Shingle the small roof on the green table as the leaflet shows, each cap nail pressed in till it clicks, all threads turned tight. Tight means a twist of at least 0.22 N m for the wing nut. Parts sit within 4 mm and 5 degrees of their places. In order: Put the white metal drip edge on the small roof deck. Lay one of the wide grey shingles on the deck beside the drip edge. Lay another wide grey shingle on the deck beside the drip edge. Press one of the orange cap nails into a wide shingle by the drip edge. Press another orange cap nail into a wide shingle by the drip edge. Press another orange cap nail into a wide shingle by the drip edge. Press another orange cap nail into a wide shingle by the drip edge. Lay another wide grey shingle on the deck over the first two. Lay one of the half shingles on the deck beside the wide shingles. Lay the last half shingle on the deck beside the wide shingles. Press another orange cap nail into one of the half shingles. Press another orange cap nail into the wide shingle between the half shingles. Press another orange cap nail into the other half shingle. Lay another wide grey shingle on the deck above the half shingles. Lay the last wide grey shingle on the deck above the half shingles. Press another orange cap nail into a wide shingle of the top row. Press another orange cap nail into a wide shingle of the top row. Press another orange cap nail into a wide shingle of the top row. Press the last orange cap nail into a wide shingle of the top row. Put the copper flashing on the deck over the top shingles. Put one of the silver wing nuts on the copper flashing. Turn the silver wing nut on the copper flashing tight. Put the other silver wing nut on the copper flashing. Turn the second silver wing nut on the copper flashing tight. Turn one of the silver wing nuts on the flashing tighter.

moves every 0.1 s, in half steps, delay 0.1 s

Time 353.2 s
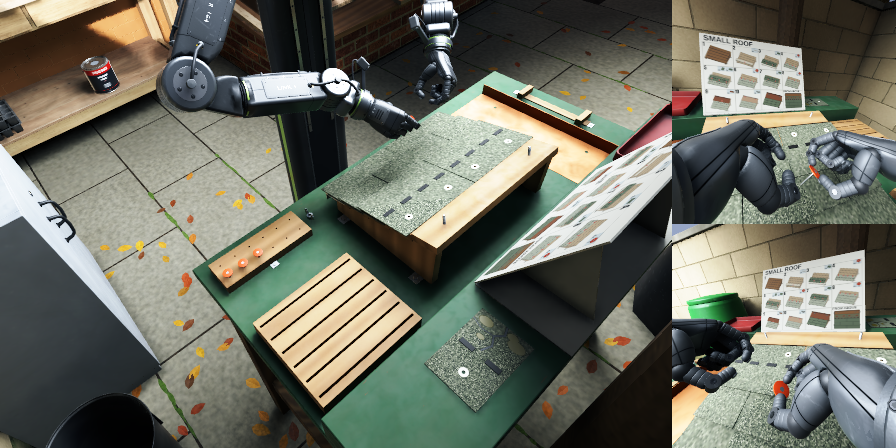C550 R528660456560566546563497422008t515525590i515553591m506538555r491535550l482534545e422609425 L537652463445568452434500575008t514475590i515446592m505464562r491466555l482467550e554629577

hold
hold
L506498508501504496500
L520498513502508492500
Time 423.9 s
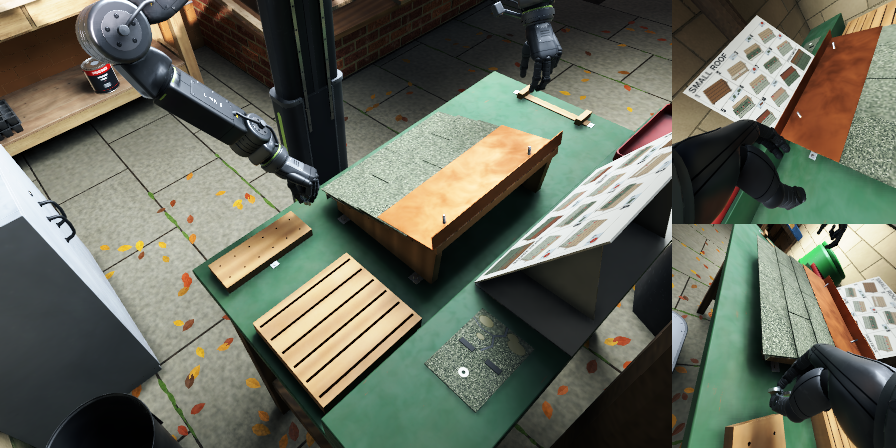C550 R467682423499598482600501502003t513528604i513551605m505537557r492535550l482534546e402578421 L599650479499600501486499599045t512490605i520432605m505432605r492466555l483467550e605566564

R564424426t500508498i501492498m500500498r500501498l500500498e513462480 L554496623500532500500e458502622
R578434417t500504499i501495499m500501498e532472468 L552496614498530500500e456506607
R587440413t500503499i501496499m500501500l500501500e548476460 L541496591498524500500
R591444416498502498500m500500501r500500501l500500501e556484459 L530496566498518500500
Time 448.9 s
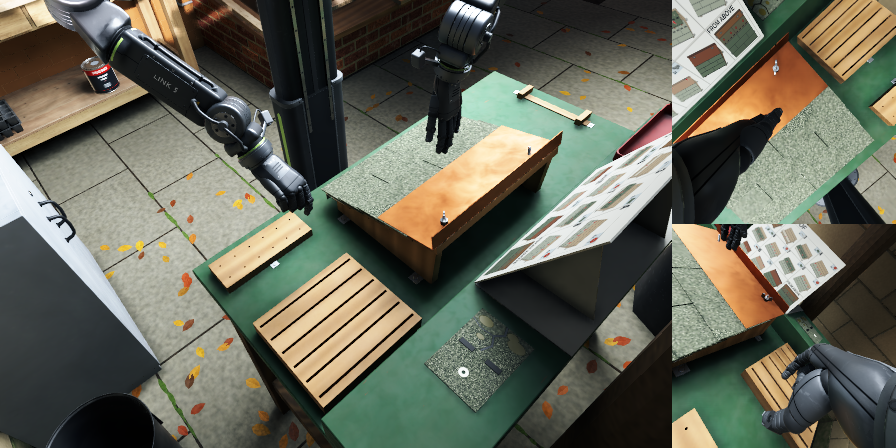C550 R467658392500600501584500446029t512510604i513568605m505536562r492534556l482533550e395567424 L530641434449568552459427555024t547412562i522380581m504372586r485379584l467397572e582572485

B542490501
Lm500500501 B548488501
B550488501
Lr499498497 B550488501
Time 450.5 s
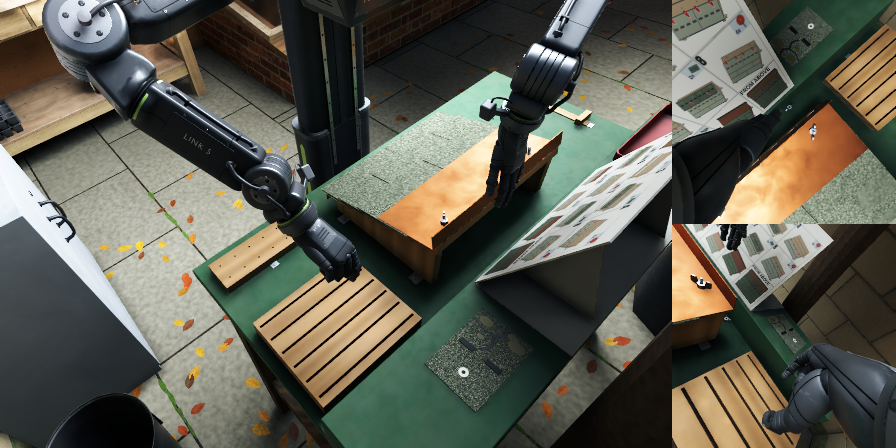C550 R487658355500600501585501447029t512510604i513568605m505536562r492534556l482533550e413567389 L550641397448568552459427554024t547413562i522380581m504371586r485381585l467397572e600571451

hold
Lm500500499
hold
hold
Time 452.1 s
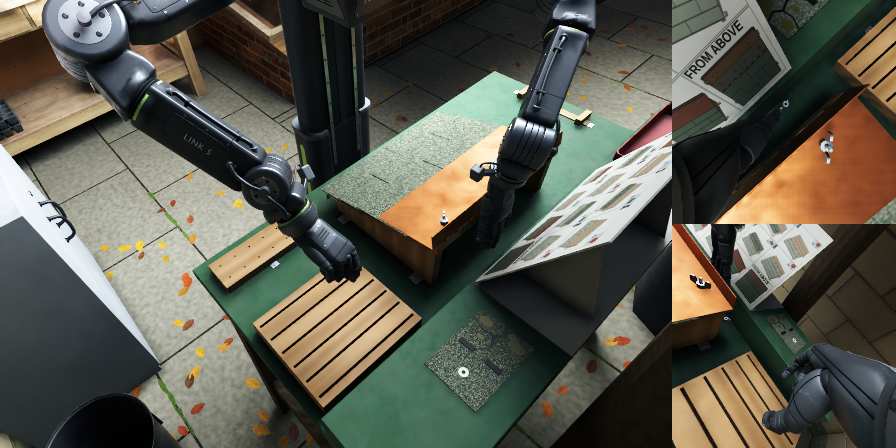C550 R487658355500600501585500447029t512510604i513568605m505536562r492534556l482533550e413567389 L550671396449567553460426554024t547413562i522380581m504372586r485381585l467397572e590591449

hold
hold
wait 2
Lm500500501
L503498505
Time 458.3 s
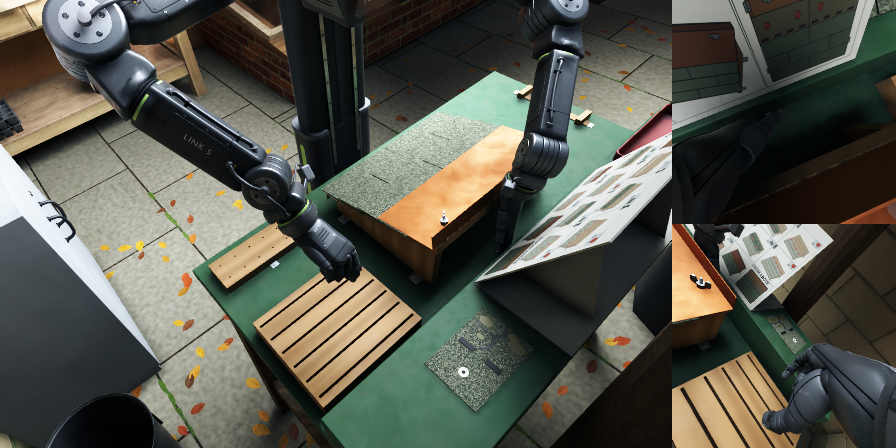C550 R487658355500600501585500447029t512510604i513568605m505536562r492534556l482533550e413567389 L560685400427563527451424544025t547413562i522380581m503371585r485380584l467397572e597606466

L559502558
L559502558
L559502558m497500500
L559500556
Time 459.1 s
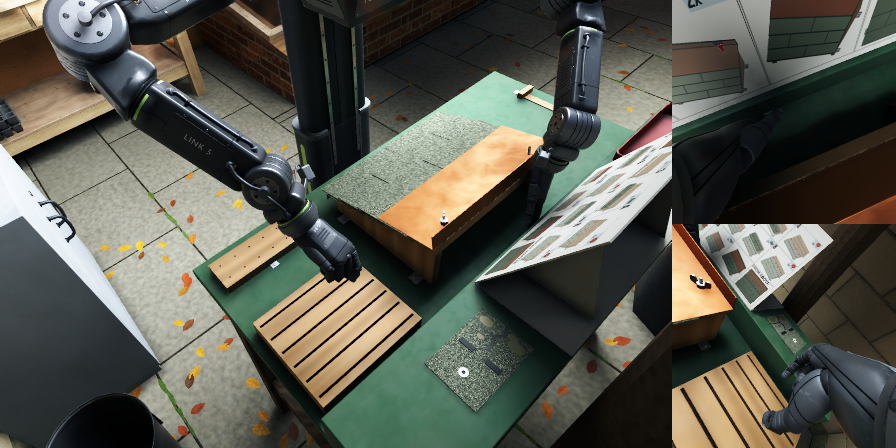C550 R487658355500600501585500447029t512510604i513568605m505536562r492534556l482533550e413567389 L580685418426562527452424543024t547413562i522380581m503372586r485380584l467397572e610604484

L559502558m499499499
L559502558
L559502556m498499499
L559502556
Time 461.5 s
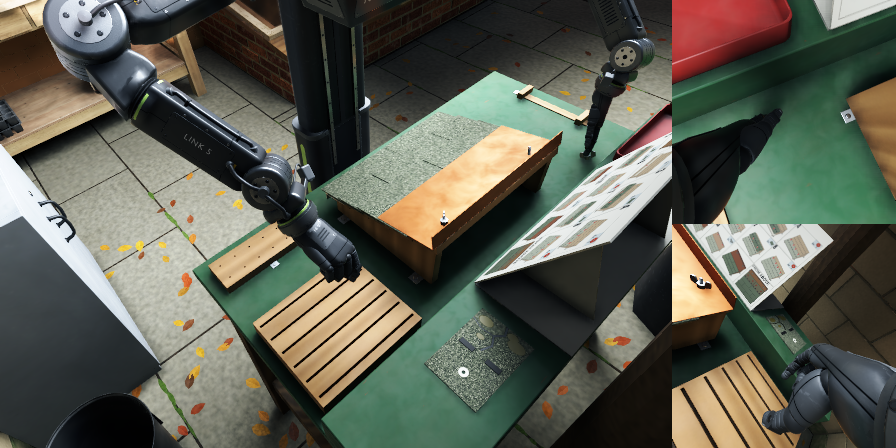C550 R487658355500600501585500447029t512510604i513568605m505536562r492534556l482533550e413567389 L628685475427563527452424544025t547413562i522380581m504370584r485379582l467397572e619593524

hold
hold
Lm492501500
Lm492501501
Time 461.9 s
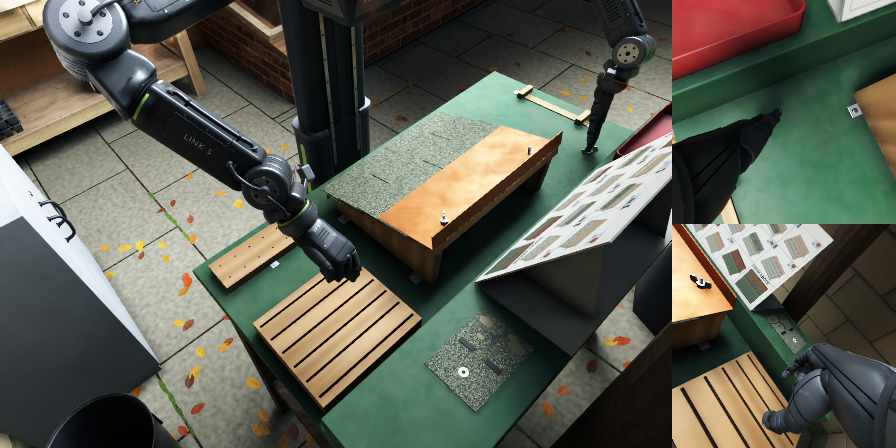C550 R487658355500600501585500447029t512510604i513568605m505536562r492534556l482533550e414567388 L629685477427563527452424544025t547413562i522380581m505370584r485379582l467397572e619592524

hold
Lm491501501
Lm491501501
L501498506m491502501
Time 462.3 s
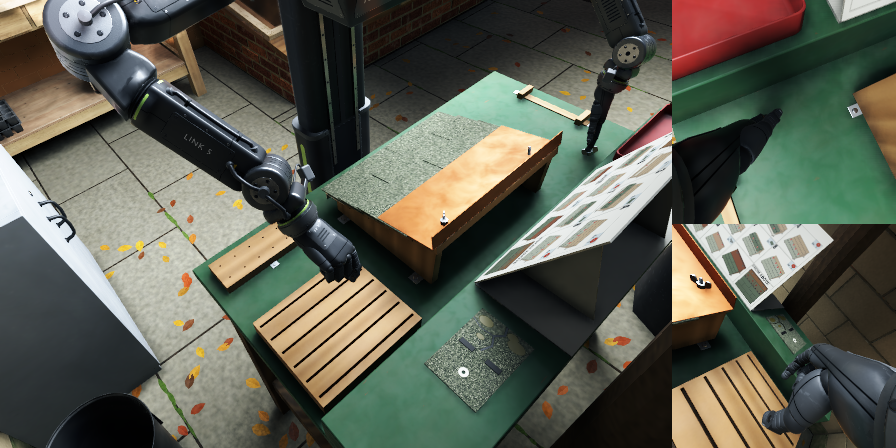C550 R487658355500600501585500447029t512510604i513568605m505536562r492534556l482533550e414567389 L629685477427563527452424544025t547413562i522380581m505370585r485379582l467397572e619592524

L501492506
L499480506
L499468504m495501501
L500464502m500501502
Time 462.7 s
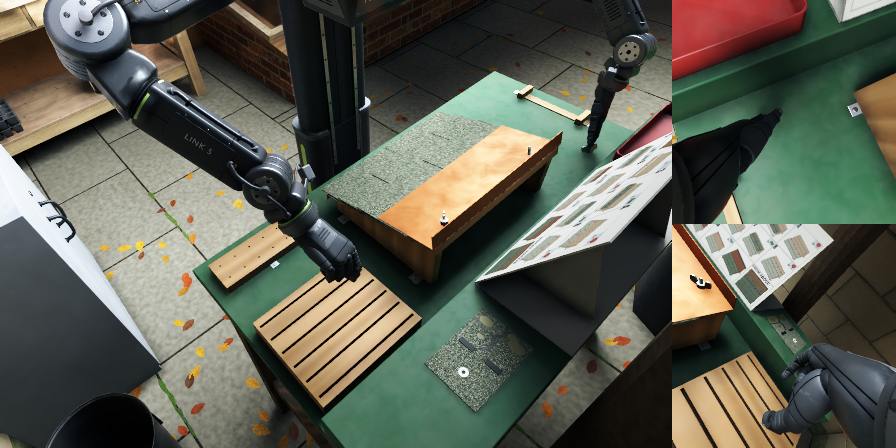C550 R487658356500600501585501447029t512510604i513568605m505536562r492534556l482533550e414567389 L629683477426562527452424543024t547413562i522380581m496372586r485379582l467397572e620590526

L498470502m501501501
L498480502m503500500
Lm503499499
Lm503499500
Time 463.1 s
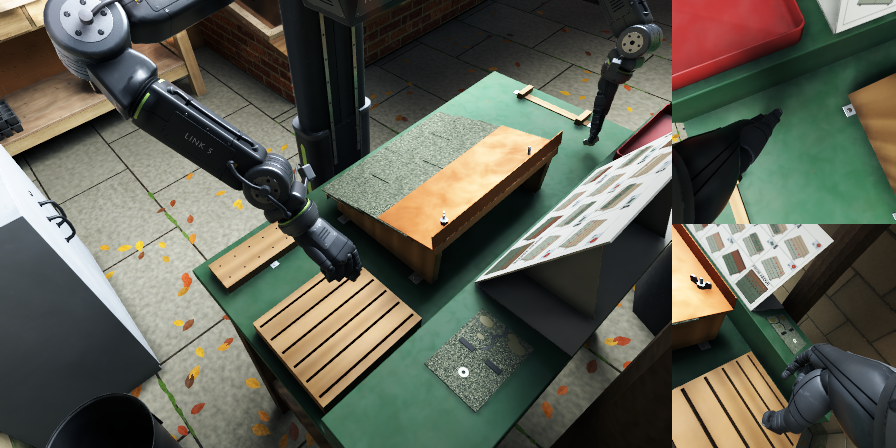C550 R487658356500600501585500447029t512510604i513568605m505536562r492534556l482533550e414567389 L629678477426562527452423543024t547413562i522380581m498373587r485379582l467397572e620588528

Lm503499500
Lm501499500
Lm502499499
Lm503499499
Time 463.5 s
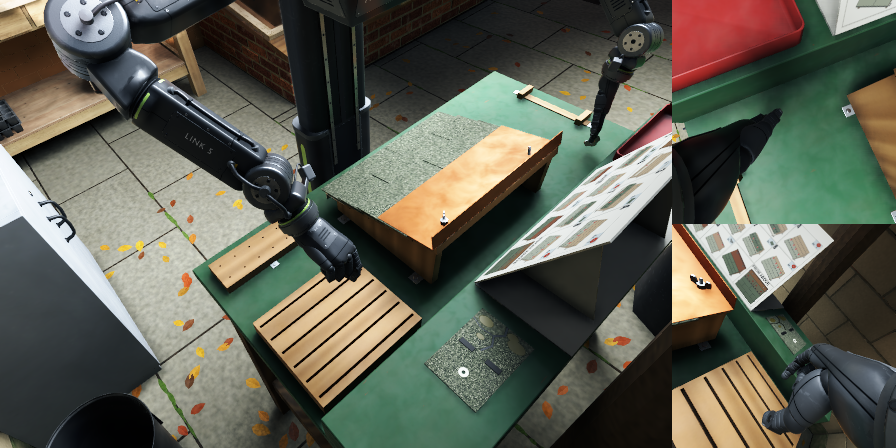C550 R487658356500600501585501447029t512510604i513568605m505536562r492534556l482533550e413567389 L629678477426562527452423543024t547413562i522380581m501371586r485379582l467397572e620588527

Lm503499499
L498500500m503500499
Lm502500499
hold
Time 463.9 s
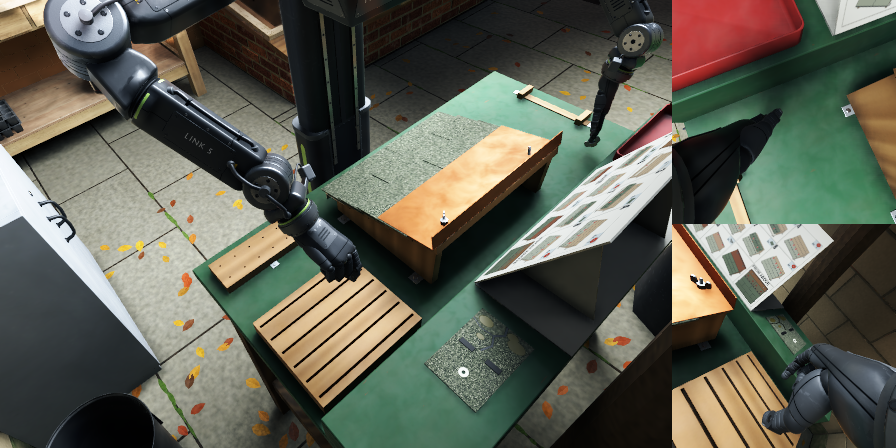C550 R487658356500600501585501447029t512510604i513568605m505536562r492534556l482533550e413567389 L629678477426561527452423543024t547413562i522380581m504371586r485379582l467397572e620588527

L498500502
hold
Lm500501501
Lm499501501
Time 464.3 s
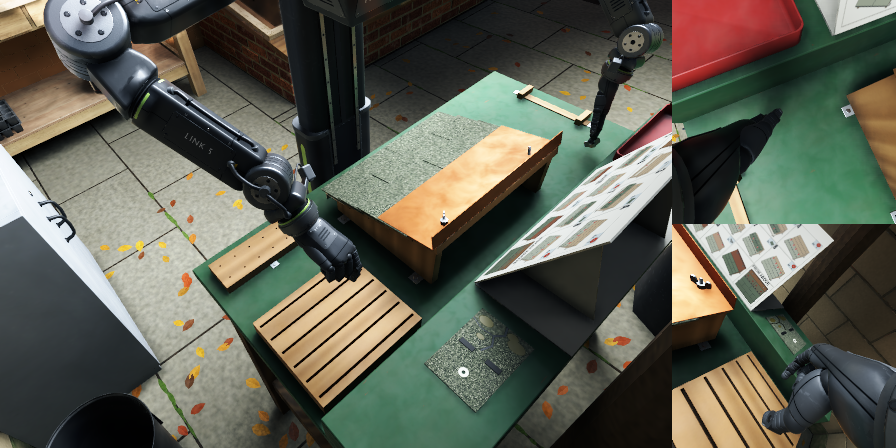C550 R487658356500600501585501447029t512510604i513568605m505536562r492534556l482533550e413567389 L629678477426561527452423543025t547413562i522380581m505371585r485379582l467397572e620588527

Lt501501500i500500501m499501501
Lt514512507i498506507m499510509r500504504
Lt519535522i494517515m499549520r501529518l501513510
Lt506560536i492524518m500582499r504570511l507546514
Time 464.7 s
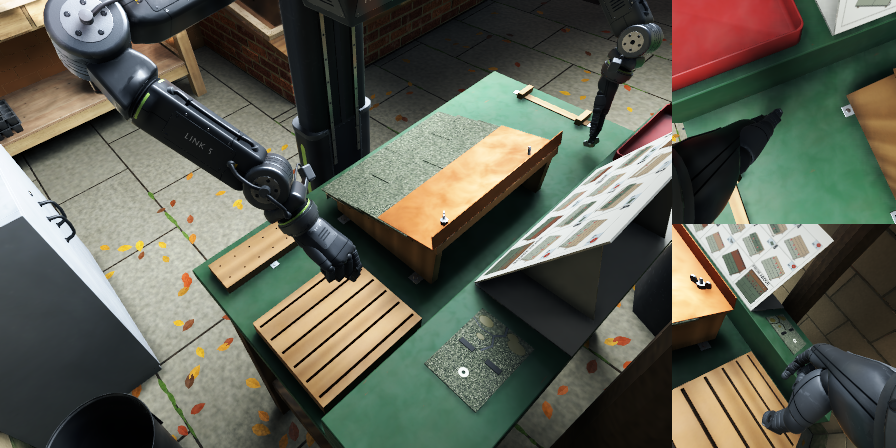C550 R487658356500600501585501447029t512510604i513568605m505536562r492534556l482533550e413567389 L629678477426561527452423543025t554418565i521383585m504377591r485381584l467397572e620588527

Lt472576537i493523515m501577470r506581477l514566493
Lt454567522i496517509m502545462r505558459l513555470
Ll513526467
Lt478522498r501503486l506504482
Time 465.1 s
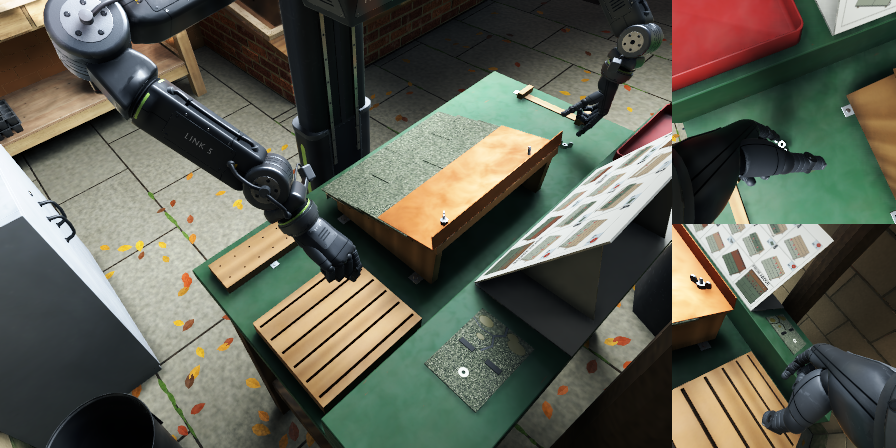C550 R487658356500600501585501447029t512510604i513568605m505536562r492534556l482533550e413567389 L629678477426562527452423543052t525501606i513410603m505463568r491467562l482467558e620588527

Lm500501495r500501495l501500493
Lt493504499r500499496l500500496
Lt495493501i500509502m500500496
L500498500497502497500t496486501i500514502l500500499
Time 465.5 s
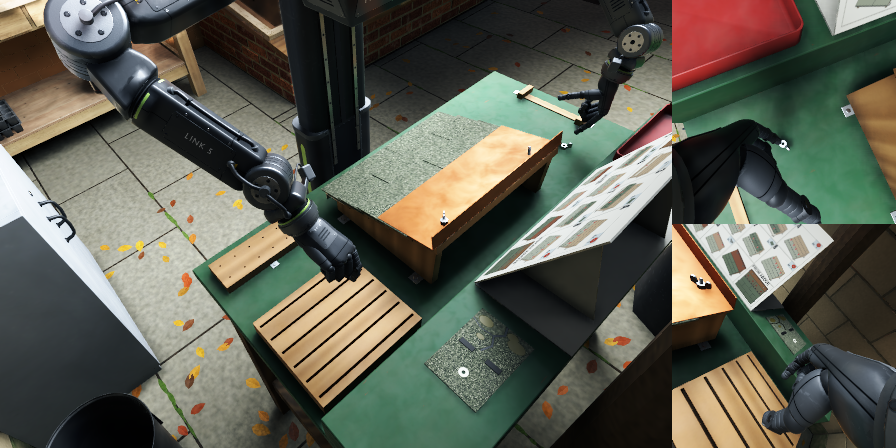C550 R487658356500600501585501447029t512510604i513568605m505536562r492534556l482533550e414567389 L629678477426561527452423543058t514509604i513413604m505464563r491466556l482467550e620588527

L502498498494508492500t499485501i500516501
L505498497489514487500t500489500i500512500
L505498497484520480500t500490500i500511500
L507498497479522477500t500487500i500512500
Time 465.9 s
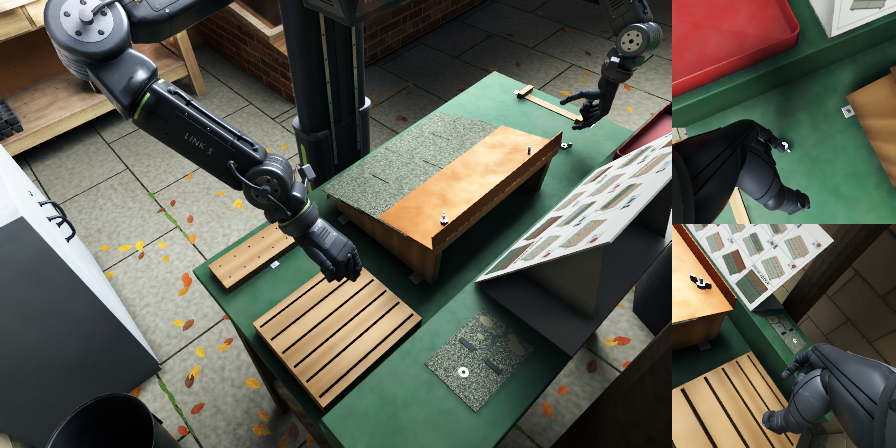C550 R487658356500600501585501447029t512510604i513568605m505536562r492534556l482533550e414567389 L630678477432568529450429550033t513493605i513430605m505464562r492466556l482467550e620587529

L507498495477526474500t500488500i500512500
L507500495475526474500t500490500i500505500
L507500495475528474500t500502500
L507500495475528474500t500497499i500507499r500500499l500500499
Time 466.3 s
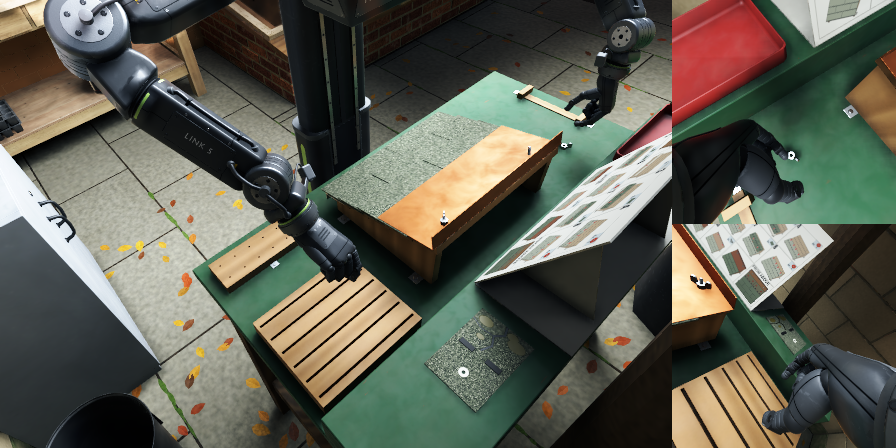C550 R487658356500600501585501447029t512510604i513568605m505536562r492534556l482533550e414567389 L632679476446579528449442564017t513481605i513440606m505464562r492466556l482467550e619585534

L507498495475528474500t500498500i500503500r500501500l501500500
L507498495475526474500t500495499i500503499r500500499
L509500496476526472500t500491498i500506498m500500498r500500499l500500499
L507500495476528472500t500499500i500501500m500499500r500499500l499500500
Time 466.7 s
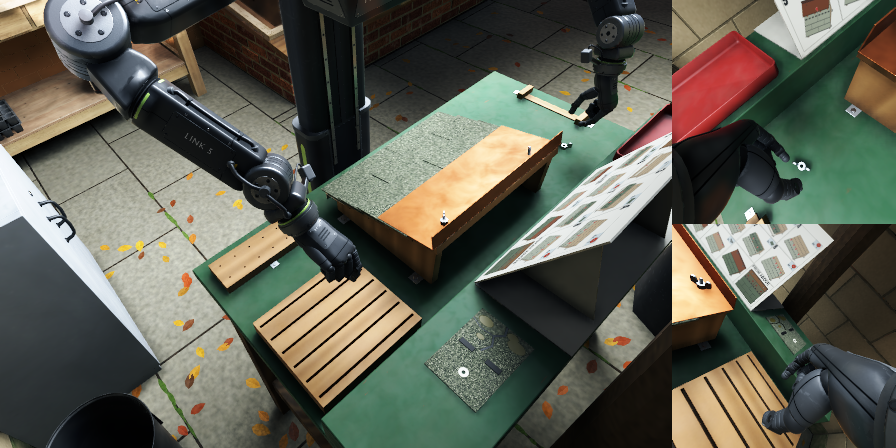C550 R487658356500600501585501447029t512510604i513568605m505536562r492534556l482533550e414567389 L634679474463590524454460579013t513479604i513444605m505464562r492466555l482467550e618584538

L507500495475528474500i499498501m500500501r500500501l500500501
L507500497475528474500r500500501l500500501
L509502498475526474500m500500501
L509502498475526474500
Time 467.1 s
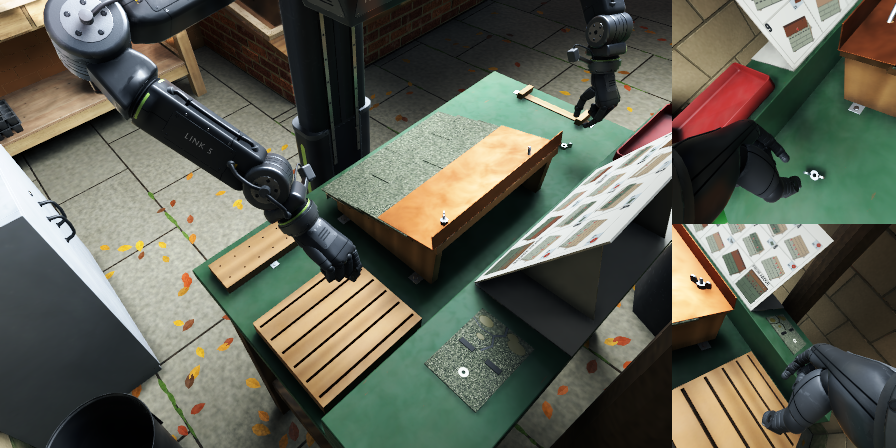C550 R487658356500600501585501447029t512510604i513568605m505536562r492534556l482533550e414567389 L636680473481597515463479591012t513478604i513443605m505464562r492466556l482467550e617583541

L511508496477526476500
L519522490480522479500
L530538484483516484500
L535556481490510490500
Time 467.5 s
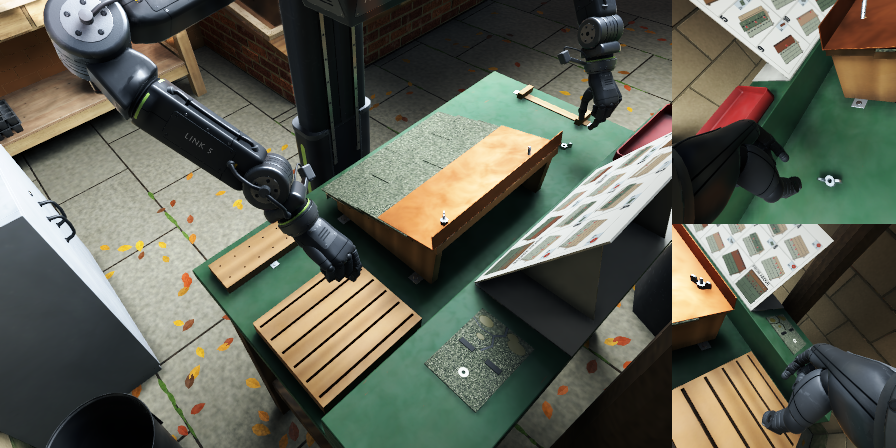C550 R487658356500600501585500447029t512510604i513568605m505536562r492534556l482533550e414567388 L639682472496600503475496597013t513479604i512443606m505464562r492466556l482467550e617585540

L537564482
L525556489
L511542496498500498500
hold
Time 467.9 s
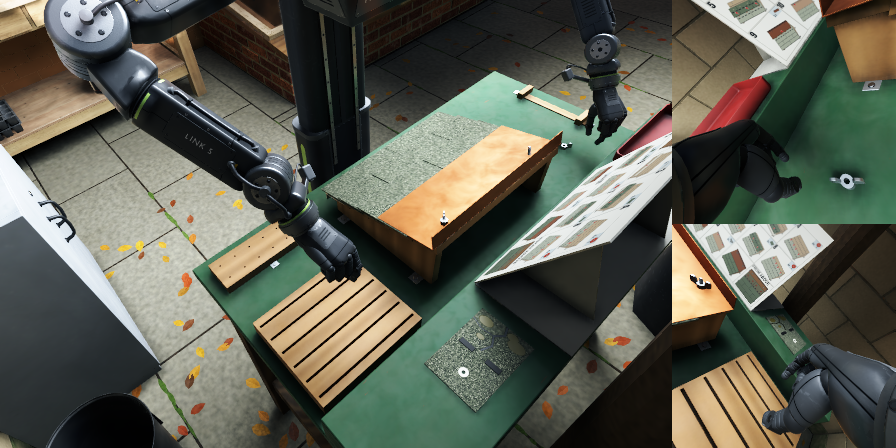C550 R487658355500600501585501447029t512510604i513568605m505536562r492534556l482533550e414567389 L645692468499600501478499598013t513479604i512443606m505464562r492466556l482467550e614596535

L500510502
hold
hold
hold
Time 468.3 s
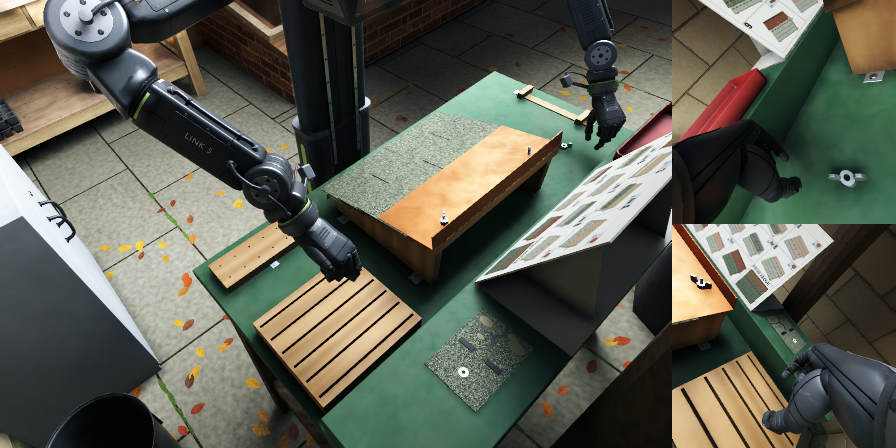C550 R487658356500600501585500447029t512510604i513568605m505536562r492534556l482533550e414567389 L645694468500600500478500597013t513479604i512443606m505464562r492466556l482467550e614597535

L497498503
L484496509500504500500
L465492517500510500500
L442492528500518500500
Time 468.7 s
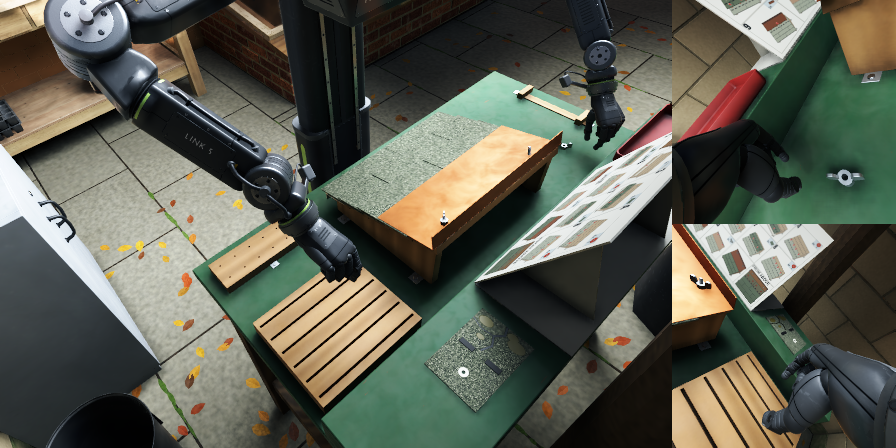C550 R487658356500600501585501447029t512510604i513568605m505536562r492534556l482533550e414567389 L642693470500600500481500598013t513479604i512443606m505464562r492466556l482467550e614596536

L431492536500522500500
L438500531500518500500
L456504521500512500500
L477506511
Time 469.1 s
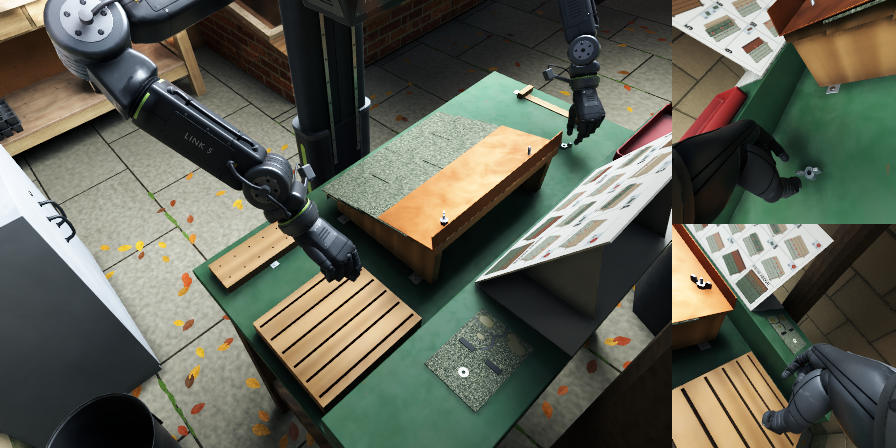C550 R487658356500600501585500447029t512510604i513568605m505536562r492534556l482533550e414567389 L632693475501600500490500600013t513479604i512443606m505464562r492466556l482467550e612594542

L491502504500504502500
hold
L498500502
hold
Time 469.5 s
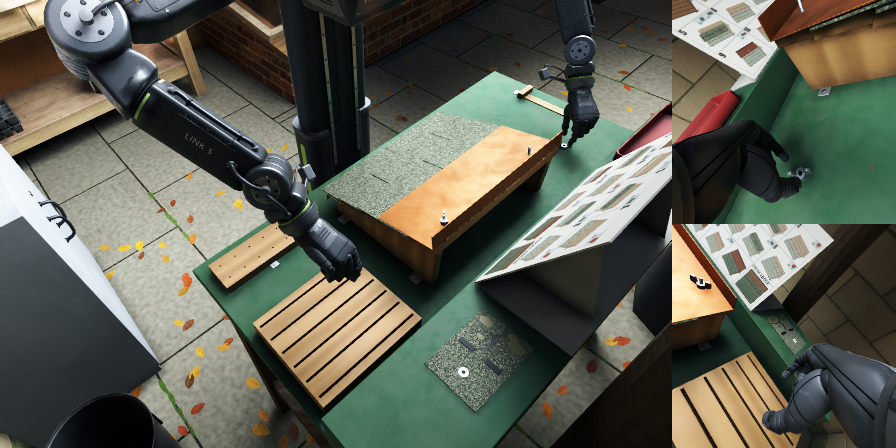C550 R487658355500600501585501447029t512510604i513568605m505536562r492534556l482533550e414567388 L632694475500600500492500600013t513479604i512443606m505464562r492466556l482467550e611594543

hold
L500504502
L500510502
L498520500
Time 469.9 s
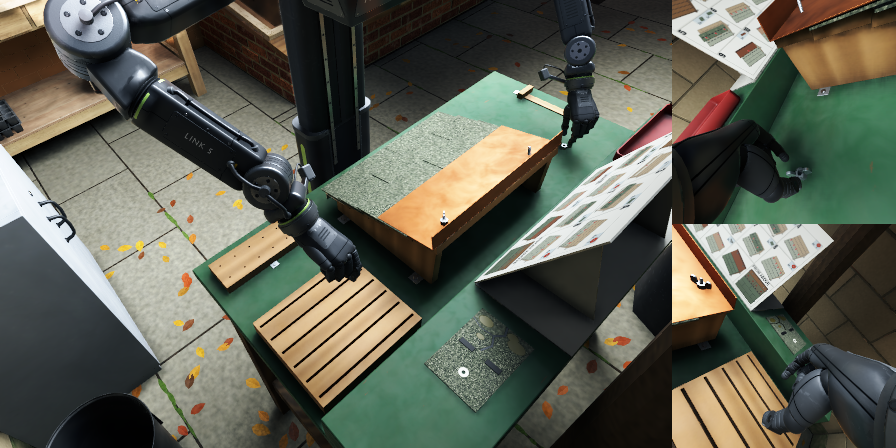C550 R487658356500600501585501447029t512510604i513568605m505536562r492534556l482533550e414567389 L632694475500600500492500600013t513479604i512443606m505464562r492466556l482467550e611595542

L498528500500498498500
L498528500e494522488
L500522502t499497500i500504500e496518491
L500514502t500494500i501506500e497510493
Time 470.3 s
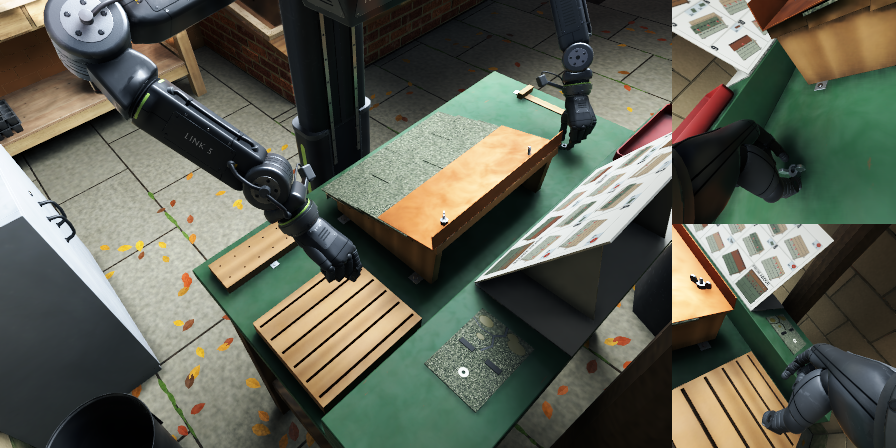C550 R487658356500600501585501447029t512510604i513568605m505536562r492534556l482533550e413567389 L632699474500600500491500600012t513478605i512443606m505464562r492466556l482467550e610599541

L498510502i501506500
Lt500499500i500502500
Lt500495498i500506498m500500499r500500499l501500499
Lt500490497i501511497m500500497r500500497l501500498
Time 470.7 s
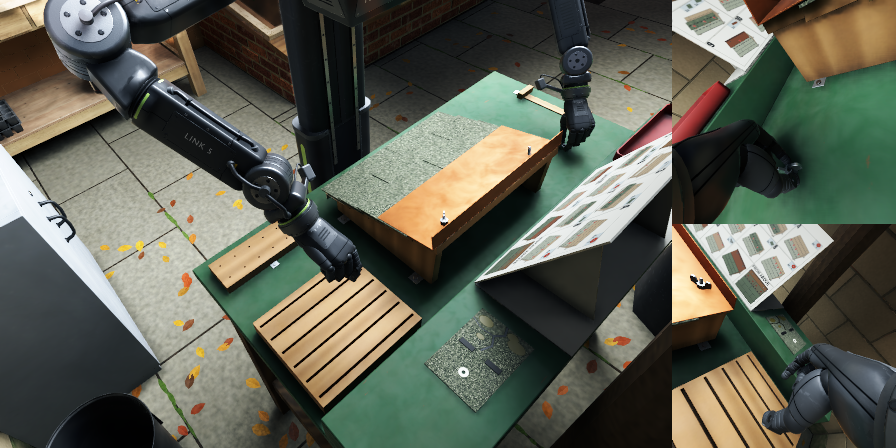C550 R487658356500600501585500447029t512510604i513568605m505536562r492534556l482533550e414567389 L631700474500600500491500600004t513473604i513449605m505464562r492466555l482467550e610600540

Lt501489497i502512496
L500500502m500500497l501500498
Lt501490497m500500497r500500498l501500498
Lr500500498
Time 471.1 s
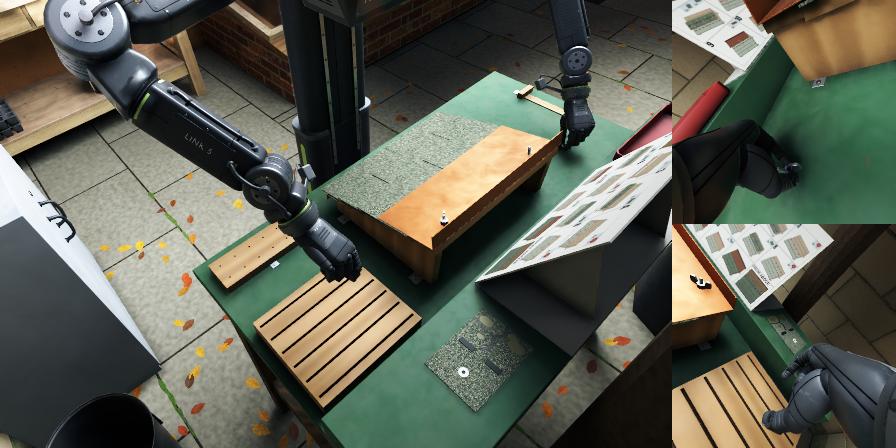C550 R487658356500600501585501447029t512510604i513568605m505536562r492534556l482533550e414567389 L631700474500600500491500600003t513472604i513451605m505463559r492466553l483467548e610600540

Li501509497m500500497r500500498l500500498
hold
L500498502m500500497r500500498l500500498
L500492502
